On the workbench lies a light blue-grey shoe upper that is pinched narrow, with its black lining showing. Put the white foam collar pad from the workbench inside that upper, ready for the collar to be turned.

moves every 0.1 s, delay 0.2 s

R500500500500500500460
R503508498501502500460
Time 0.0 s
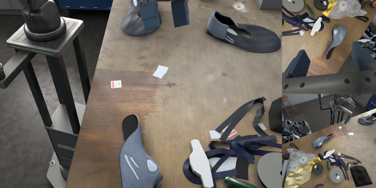C546 R519588393517577439431465437094

R508521494501504500460
R513535491502506500500
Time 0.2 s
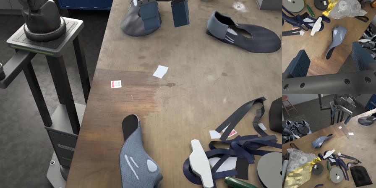C546 R519588393517577439431465437094

R517544489502508499460
R518549487502509498460
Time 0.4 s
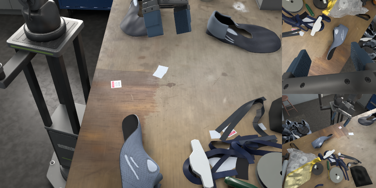C546 R521594391515578439428466439084

R518550487503509498500
R518549488503509497500
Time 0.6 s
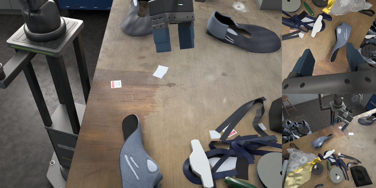C546 R525604389511579440424468444066

R518549488502509495500
R517550488502509494500
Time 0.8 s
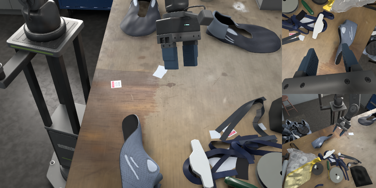C546 R529615386508580441420470448051

R517550488503510493500
R516550488503511492500
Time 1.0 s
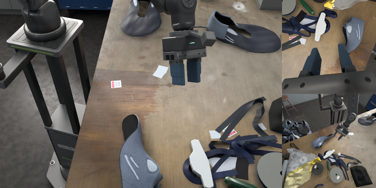C546 R533626383507581441415474454040

R515550488503511491500
R514549488503511490500
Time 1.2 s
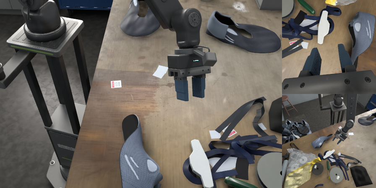C546 R536637380507582443411479460040

R512547489503511489500
R508539492503510490500
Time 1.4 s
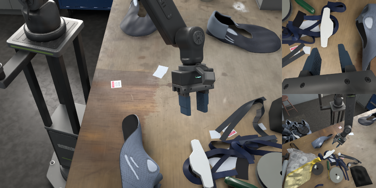C546 R539648378508582444407486467040

R505528495503509492500
R502516497502506495500
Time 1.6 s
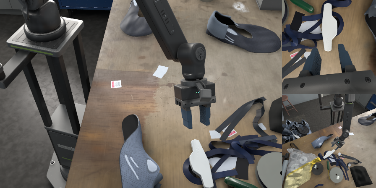C546 R542658376509583445403494475040

hold
R500501500
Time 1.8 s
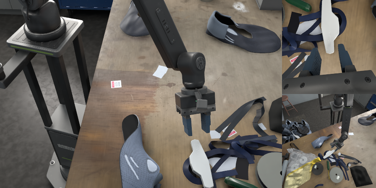C546 R543663375510584446402500481040

hold
hold
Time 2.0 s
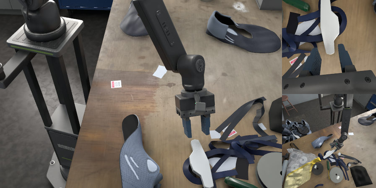C546 R543664375511584446402501482040

R501505497
R502513493498500500500
R502517491497501499500
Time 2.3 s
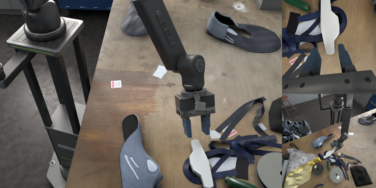C546 R543664375511584446402501482040

R502516493
R502514494
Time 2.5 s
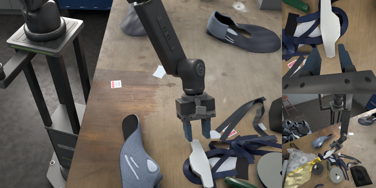C546 R543667373511583445402500482040

R501513495499500500474
R500510497
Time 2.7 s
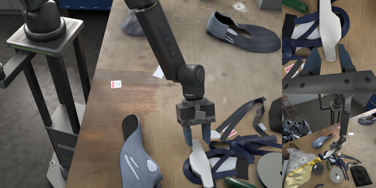C546 R544670371511582444402501483040

R500506499
hold
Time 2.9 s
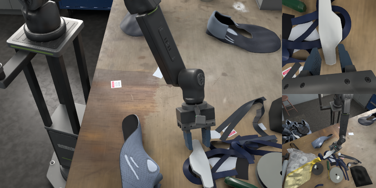C546 R544673370511582443402501483040

hold
hold
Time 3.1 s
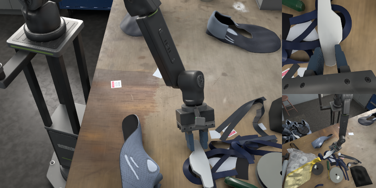C546 R544674370511582443402501483023

hold
hold
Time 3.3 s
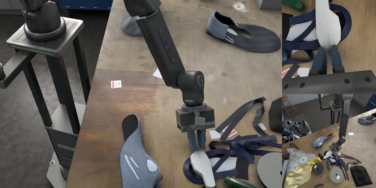C546 R544674370511582443402501483014

R500488500
R499475500
R494466502
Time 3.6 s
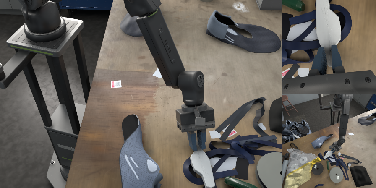C546 R544674370511582443402501483014

R485465504
R472468506
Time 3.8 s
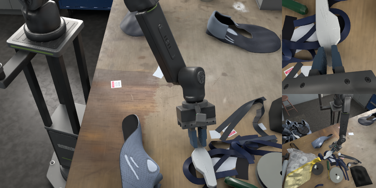C546 R544669370511582443402501483014

R460475509
R452482510499501500500
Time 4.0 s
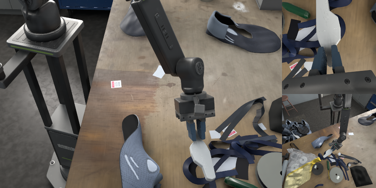C546 R541661371511582443402501483014

R449487510
R448492509
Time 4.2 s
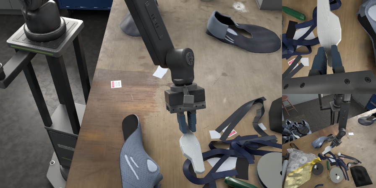C546 R532655373511582443402501482014

R448496508500501500500
R447500507
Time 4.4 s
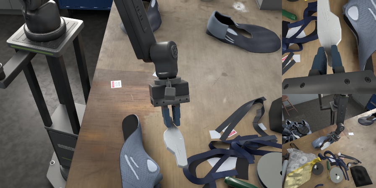C546 R522652375511581442401501483014

R447502506
R447503505500501500500
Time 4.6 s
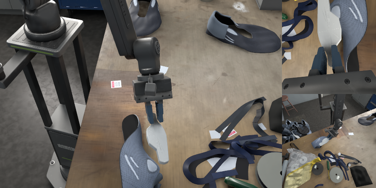C546 R510651377511581442401501484014

R450502505
R460502505
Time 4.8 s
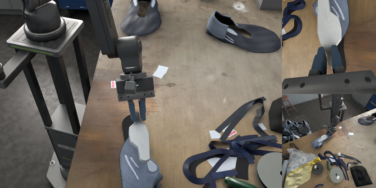C546 R499652378510581442401501484014

R472502504
R485501501500500500500
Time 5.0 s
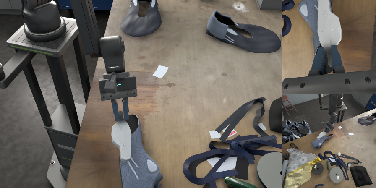C546 R488652379510581442401502485014

hold
hold
